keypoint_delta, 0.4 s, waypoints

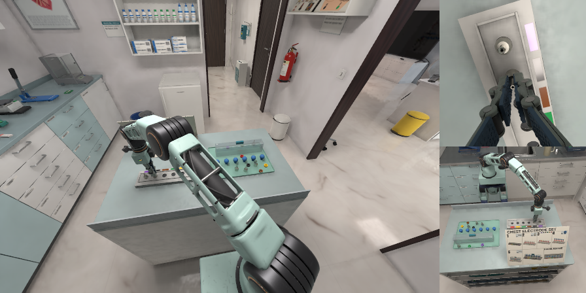R -366 650 495, 1 100 1, -13 -1 99, 7. Base. Camera 1572, 0 68 73, 100 0 0

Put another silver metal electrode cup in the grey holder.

R500500500502500487498500513 B500500500
